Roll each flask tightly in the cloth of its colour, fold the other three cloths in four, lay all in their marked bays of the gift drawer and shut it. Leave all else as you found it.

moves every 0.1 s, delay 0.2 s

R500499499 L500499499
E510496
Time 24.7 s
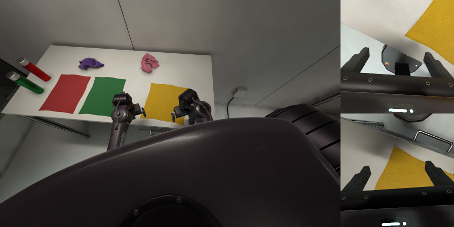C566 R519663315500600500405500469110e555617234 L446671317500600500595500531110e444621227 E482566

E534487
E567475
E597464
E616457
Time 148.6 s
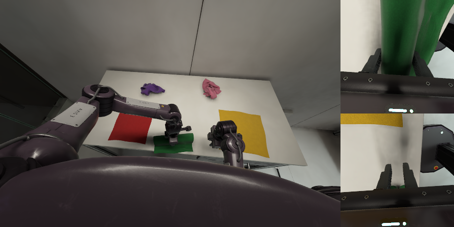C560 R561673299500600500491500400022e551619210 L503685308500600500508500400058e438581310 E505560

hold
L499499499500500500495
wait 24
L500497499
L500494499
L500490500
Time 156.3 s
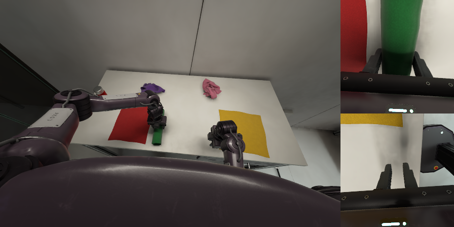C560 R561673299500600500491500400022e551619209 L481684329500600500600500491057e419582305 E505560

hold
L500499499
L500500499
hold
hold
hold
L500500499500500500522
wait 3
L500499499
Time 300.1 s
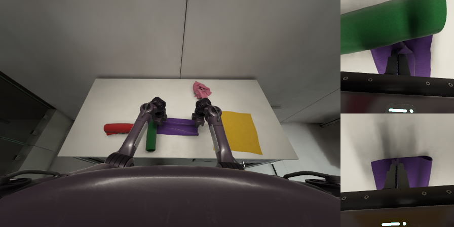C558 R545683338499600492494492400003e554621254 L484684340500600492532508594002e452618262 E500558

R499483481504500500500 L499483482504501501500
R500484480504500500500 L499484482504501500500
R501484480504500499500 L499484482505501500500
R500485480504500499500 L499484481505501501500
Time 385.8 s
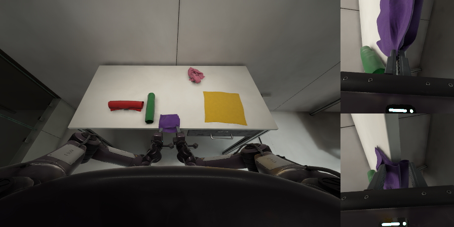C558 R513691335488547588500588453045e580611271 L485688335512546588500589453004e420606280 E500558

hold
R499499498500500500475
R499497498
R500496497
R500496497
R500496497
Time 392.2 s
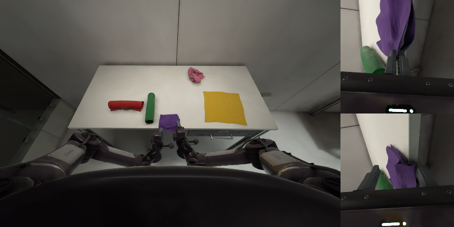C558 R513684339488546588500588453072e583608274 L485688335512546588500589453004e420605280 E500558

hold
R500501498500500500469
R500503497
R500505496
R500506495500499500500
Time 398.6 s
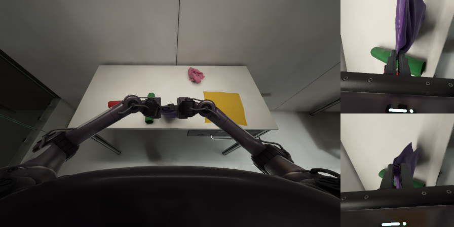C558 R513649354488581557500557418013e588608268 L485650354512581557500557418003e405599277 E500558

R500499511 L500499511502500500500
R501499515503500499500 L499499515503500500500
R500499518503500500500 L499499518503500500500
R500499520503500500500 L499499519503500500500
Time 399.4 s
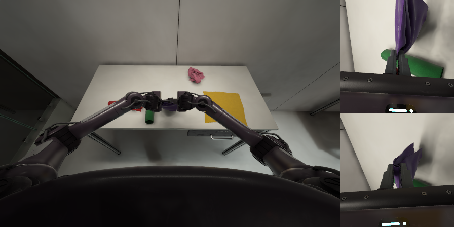C558 R513649369488577563500563423013e587604276 L485649369512577563500564423003e407595282 E500558

R500502520505500500500 L499502519505500500500
R500507516506500500500 L500507516506500500500
R500511510508500500500 L500510511507500500500
R501513501508500500500 L500513501508500500500
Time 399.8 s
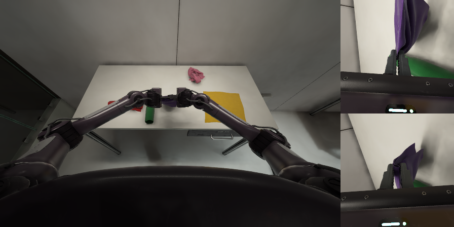C558 R513651378488572568500569428013e586601280 L485651377512572568500569427003e409594285 E500558

R501515491507500500500 L500515491507500500500
R501514485506500500500 L500514485506500500500
R500513483504500500500 L499513483504500500500
R500511482503500500500 L499512482503500500500
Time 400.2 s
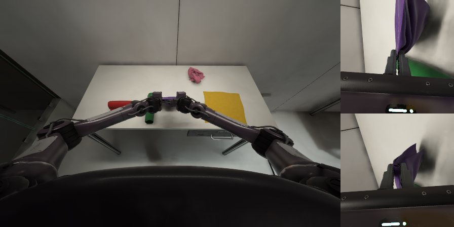C558 R513658376488564576500576435013e589600279 L485658376512565575500576435003e408594284 E500558

R501511481 L500511481502500500500
R501510480502500500500 L500509480502499500500
R500509480 L500509480502500500500
R501510481e502499498 L500510481
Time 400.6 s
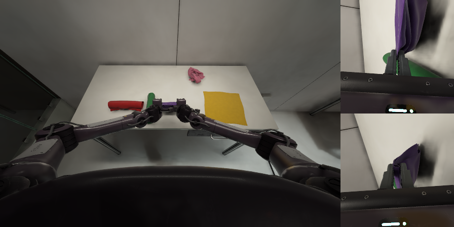C558 R513663368488562578500578438013e591601276 L485663368512562577500578437003e406595282 E500558

R500510482 L500510482
R500508485 L500509485
R500508487 L499507488
R500505492 L500504491
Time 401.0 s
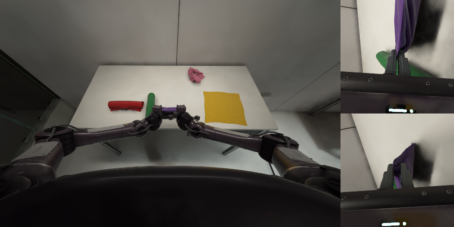C558 R513667361488561578500579438013e592601275 L485668361513561578500579438003e405596280 E500558

R501502495 L500502495
R501500497 L500501497
hold
hold
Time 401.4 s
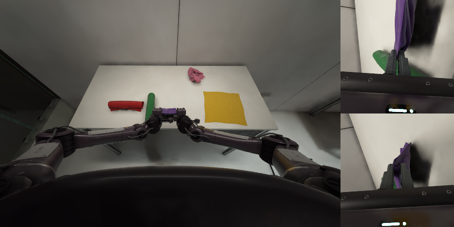C558 R513669359488561578500579438013e592602275 L485669358513561578500579438003e405596280 E500558

hold
R500500498 L500501498
R500502496 L500502496
R500505494 L500504494
R500507491 L500506491499499500500
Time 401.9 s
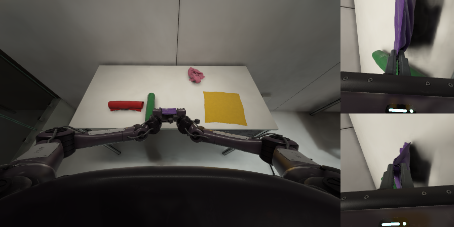C558 R513670358488561578500579438013e592602274 L485670358513561578500579438003e405597280 E500558

R500509488499500500500 L500509489e502502501
R501511486 L500511487499500500500
R501512486498500500500 L500512486
R500513486 L500513485499500501500
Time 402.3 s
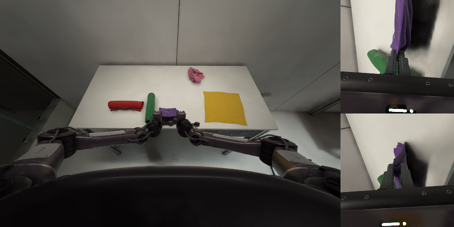C558 R513674354488562577500578437013e592603273 L485674354512563577500578437003e406597279 E500558

R500513485498500499500 L499513485498500501500
R500513484498500499500 L499513485498500500500
R500512485498500500500 L500513485498500500500
R501511486498500500500 L500511486498499500500
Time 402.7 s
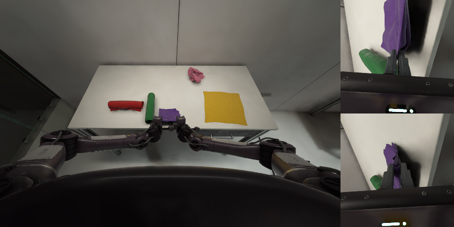C558 R513680347488565575501576435013e591605271 L485680347512565575500576435003e406599278 E500558

R501509487 L500508487
R501506489 L500506488
R500503492 L500503492
R500501495 L500501495
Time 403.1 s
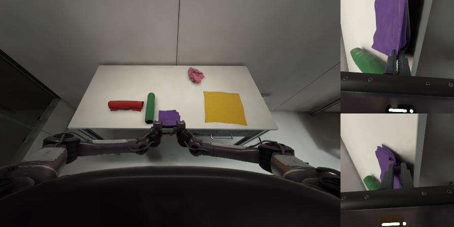C558 R513684342488566574500575434013e591606269 L485684342511566574500575433003e407601276 E500558

R500500497
hold
L500500499
hold
R501499499500500500517 L500499499500500500521
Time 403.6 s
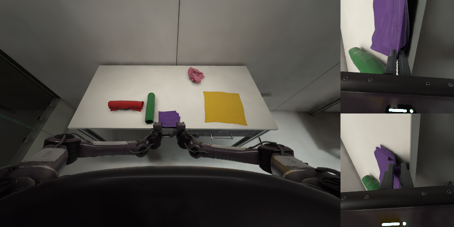C558 R513685341488566574501575434013e591606269 L485685341511566574500575434003e407601276 E500558

hold
hold
hold
hold
hold
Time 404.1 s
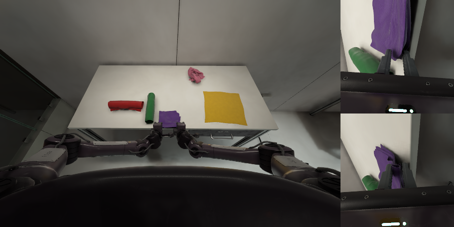C558 R513684341488566574500575434030e591606269 L485684341511566574500575433024e407601276 E500558

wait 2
R499500498 L500500497500501500500
R499501496499500501500 L500500496
R499500493 L500499494
R499500489 L500499491499500499500
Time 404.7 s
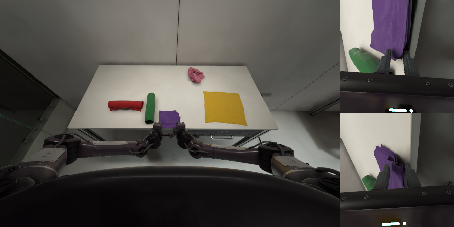C558 R513684341488566574500575433030e591606269 L485685340512566574500575433024e407601276 E500558

R500499487 L500499487
R500498486 L499498486500500500500
R500498485e502498500 L500498485
R501497485 L500498485
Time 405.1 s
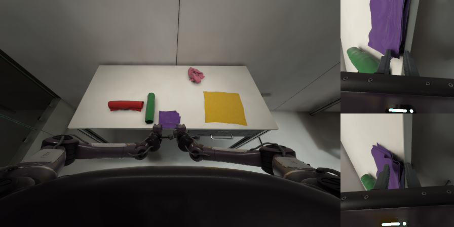C558 R513684336488567574500574433030e593606267 L485684336513567573500574433024e406601275 E500558

R502495486 L499496485
R502495486499500500500 L499494486499500500500
R502492488498500500500 L498492488498500500500e493494501
R503490489498500500500 L496490490498500500500
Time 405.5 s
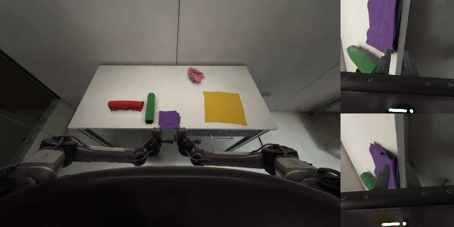C558 R514683330487567573500574432030e594605267 L484683330513567573500573432024e404601274 E500558

R504489491498500500500 L496489491498500500500
R504489493 L496489492
R504490494499500500500 L497490494499500500500
R503492495 L497492495
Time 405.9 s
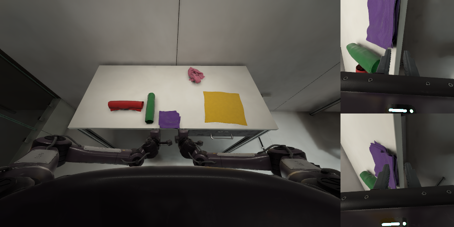C558 R515678326487569571500572430030e598603266 L482678326513569571500571430024e400598274 E500558

R502494497 L498494497
R501497498 L499497498499500500500
R500498499499500500500
R500499499 L500499498
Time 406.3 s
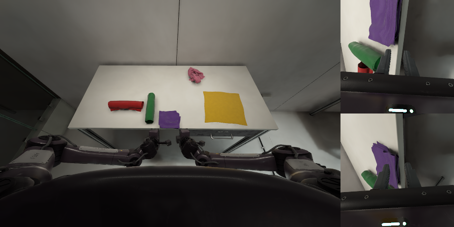C558 R516676325487570570500571430030e600602265 L481676325512570570500570429024e398596273 E500558

hold
hold
R501498501500500500470 L500498501500500500476
R501496503499500500500 L501496504499501500500
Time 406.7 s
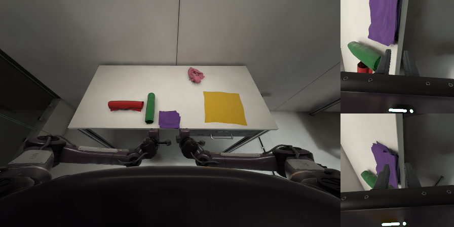C558 R516676325487570570500570429030e600602265 L481676325512571570500570429024e398596273 E500558

R502494506497499501500 L501493509497501499500
R503493510495499502500 L502491512495501498500
R504491514494498503500 L503489517494502497500
R505490517492497503500 L504488521493503496500
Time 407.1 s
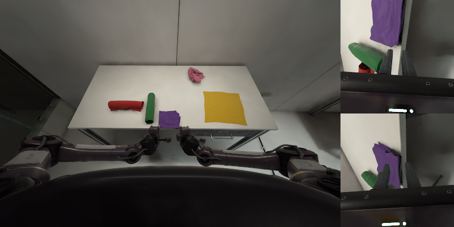C558 R517674328486573567499567426016e603600264 L482673329514573566500567426003e396595272 E500558

R503493518491497503500 L505491524491503496500
R502496519491497503500 L506496526490503497500
R500499518491497504500 L507499526491503497500e514504513
R499502517492498504500 L509501525492502496500e517503517
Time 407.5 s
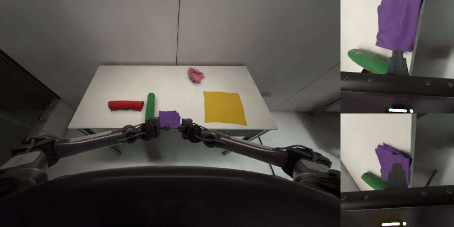C558 R519671337480580557500558418000e605599263 L484670340521580556501557418000e397596272 E500558

R498502516493498503500 L511502525493502496500
R498502516494498503500 L513502525494502497500
R498503515494498503500 L513502525494502497500
R498503515494498503500 L513503524494502497500
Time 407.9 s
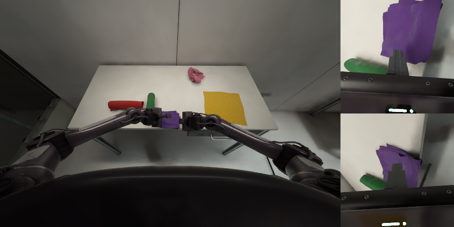C558 R518672345473584547499548412000e600601267 L489671352527584546501548412000e405597279 E500558

R499504515494499503500 L514504524494501497500
R498505515494499503500 L514505524494501497500
R498506515493498504500 L514507524494502496500
R498507514492498504500 L514508523493502496500
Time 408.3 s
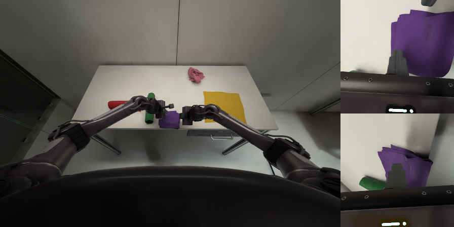C558 R517674352468587538499540408000e595602272 L495673363532587537501539408000e417597287 E500558

R498510511491498505500 L513511519491502495500
R498512507490498505500 L511514514490502495500
R499514503494498503500 L505517506494502497500
R499515500 L501516500
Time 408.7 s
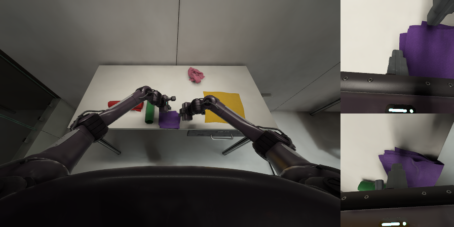C558 R516679357461589524499526403000e587601279 L501679372540589524500526403000e434594295 E500558

R499512497500500500500 L498511497
R499506498 L498505497
L498503498500499500500
R500500499
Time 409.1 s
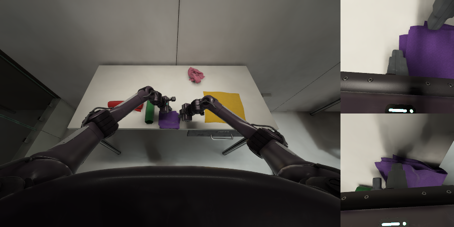C558 R516684357459589523500525403000e584602280 L502684373541588522500525403000e438594296 E500558

hold
R500500499
hold
hold
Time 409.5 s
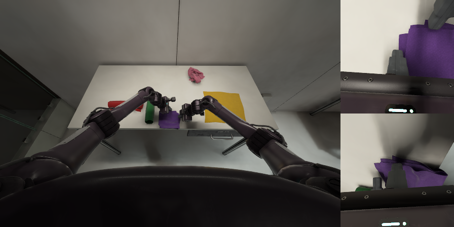C558 R516685357459589523500525403000e584602280 L502685373541589522500524403000e439594296 E500558

R499498498 L499498497
R498498498 L498498497
hold
hold
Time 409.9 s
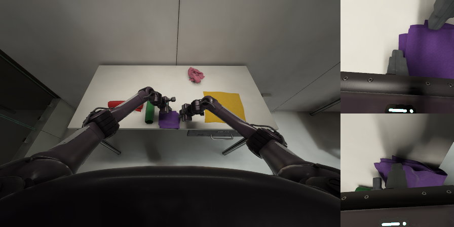C558 R516685357460589523500525403000e584602280 L501685372541589523500525403000e438594296 E500558

hold
R501500500 L500499498
R501502501 L500500498
R501503501 L500502498
R501504501 L500503498
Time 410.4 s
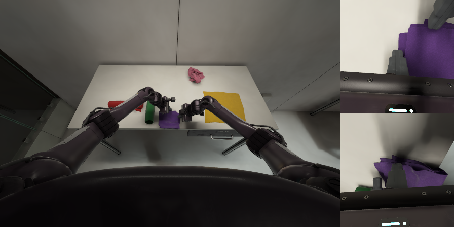C558 R516685358460589523500525403000e584602281 L501685372541589522500524403000e439594296 E500558

R502503501 L500503498
R501502501 L499501498
R500501500499500500500 L499500498
hold
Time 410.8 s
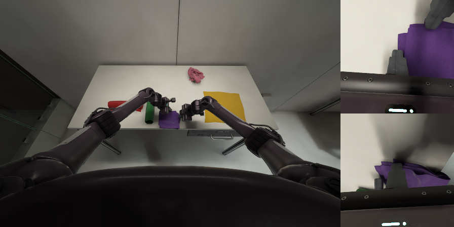C558 R517687359459589523500525403000e583602281 L502687372541589522500524403000e440594296 E500558

hold
hold
hold
R500501499 L499500498
R500503499 L499501498
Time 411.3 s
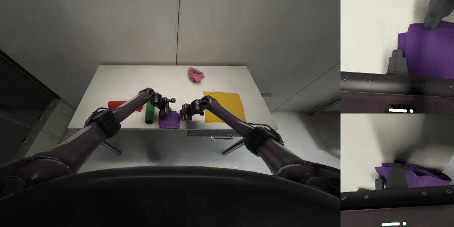C558 R517687359459589522500524403000e582602282 L502687372541589522500525403000e440594296 E500558

R500503499 L500501498
R500504498 L500501498
L499502498
R500503498
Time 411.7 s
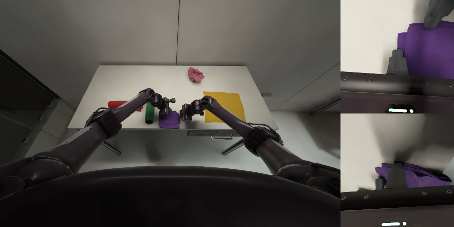C558 R517688359459589522500524403000e582602282 L502688373541588523500525403000e442594296 E500558

hold
R500502500 L499501498
R500502502
R500502504
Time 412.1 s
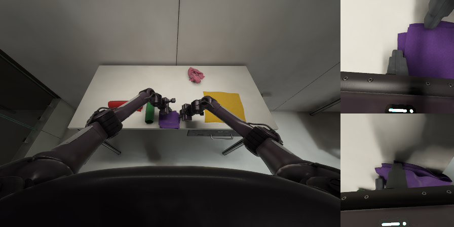C558 R517688360459589522500524403000e581602283 L502688373541588523500525403000e442594297 E500558

R500502504
R501502504
R501502504
R500502505
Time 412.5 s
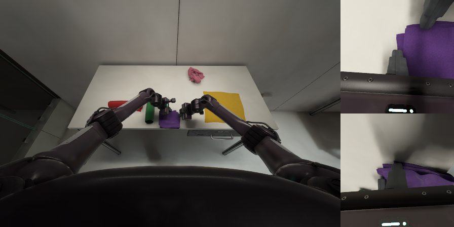C558 R517688362459589522500524403000e580601284 L502688373541588523500525403000e442594297 E500558

R500502505
R500502505
R500503504
R500503504
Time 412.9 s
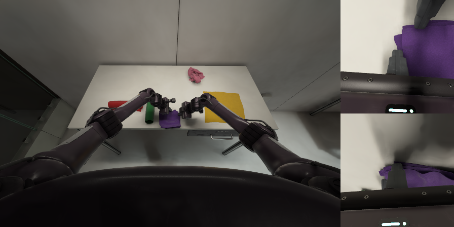C558 R516688365459589522500524403000e578600286 L502688373541588523500525403000e442594297 E500558

R501503504
R501503505
R501503505
R500503504
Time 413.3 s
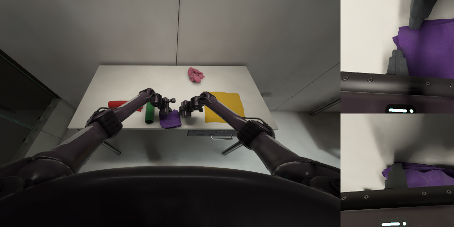C558 R516688367459589522500524403000e575599288 L502688373541588523500525403000e442594297 E500558

R500503504
R501503504
R501502504
R501502503
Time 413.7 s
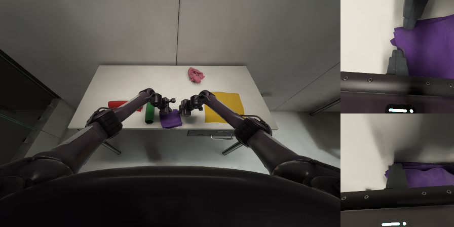C558 R516688370459589522500524403000e573598290 L502688373541588523500525403000e442594297 E500558

hold
hold
hold
L499498498500500500540
L497497497500500500540
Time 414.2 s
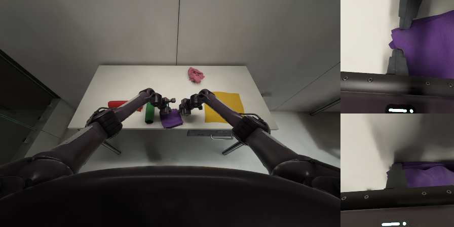C558 R516688371459589522500524403000e572597291 L502688373541588523500525403000e442594297 E500558

L496493497500500500540
L495489497499500500540
L493486497499498500540
L493486498499494500526
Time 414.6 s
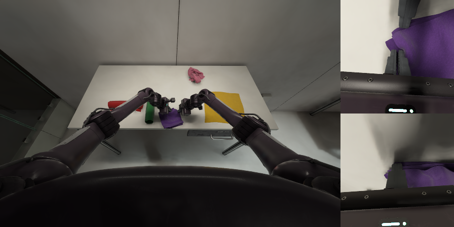C558 R516688370459589522500524403000e572597291 L500685372541589522500524403018e438594296 E500558

L492490498498489500500
L493492498497486499500
L493495498497484499500
L493496499497483499500
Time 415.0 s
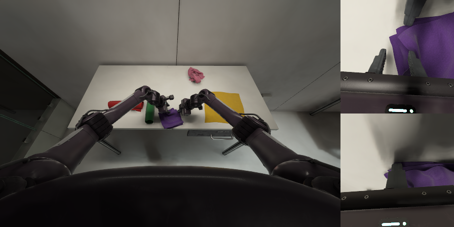C558 R516688370459589522500524403000e572597291 L497680372538589525515521403044e432596293 E500558

L494497498497483499500
L495497499497483499500
L496497499497483499500
L496497499498484499500
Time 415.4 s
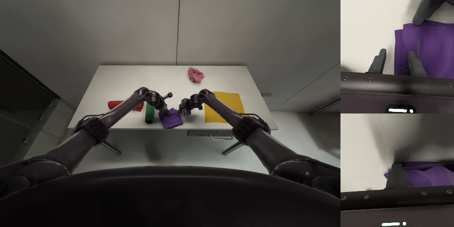C558 R516688370459589522500524403000e572597291 L495679372531590530541516410044e429599290 E500558

L496498498498484499500
L496499499497483499500
L498499499497483499500
L498499499497483499500
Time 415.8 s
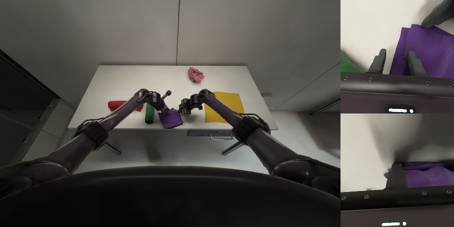C558 R516688371459589522500524403000e572597291 L493678372525591534563512423044e429602287 E500558

L498499499497484499500
L498500499497484499500
L499500500497483499500
L499500500498483499500
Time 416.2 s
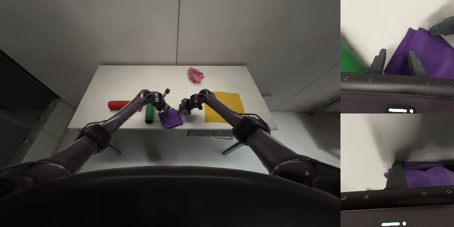C558 R516688370459589522500524403000e572597291 L492678372517592535580507441044e432604286 E500558

L499501499498483499500
L499501499497484499500
L499501499497484499500
L500501500497483499500
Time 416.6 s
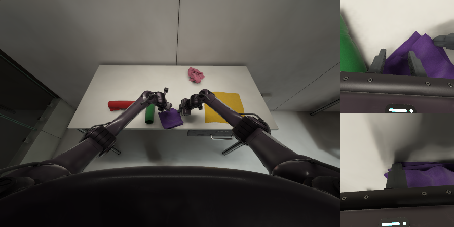C558 R516688371459589522500524403000e572597291 L492679372510593534593503464044e436606285 E500558

L500502500497483499500
L501502499497484499500
L501502499497484499500
L501502500498484500500
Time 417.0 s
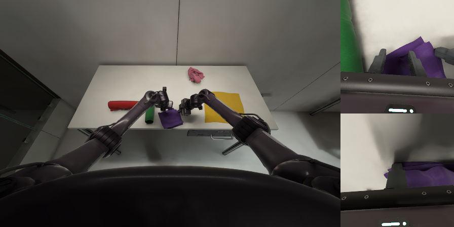C558 R516688370459589522500524403000e572597291 L492680372503595531599501489044e441606284 E500558

L502502500498487500500
L501502499498490499500
L501501499499493499500
L500500499500496500500
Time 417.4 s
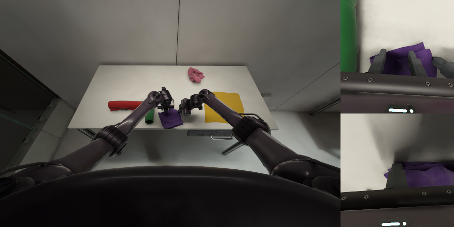C558 R516688370459589522500524403000e572597291 L492681372498596528600500509044e446606285 E500558

L500499500500498500500
hold
hold
hold
